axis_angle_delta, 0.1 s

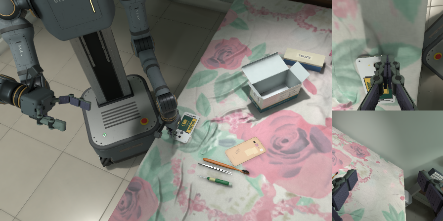R 634 -60 560, 63 76 -13, 71 -50 50, 106. L 463 201 29, 0 0 -100, -76 -65 0, 0. Camera 1153 73 1204, -57 10 -82, 32 94 -11

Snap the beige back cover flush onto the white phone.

right position: 0.0 0.0 0.0
left position: 0.0 0.0 -0.1; rotation: 0.00 -0.01 1.00 34.8; gripper: 0.1
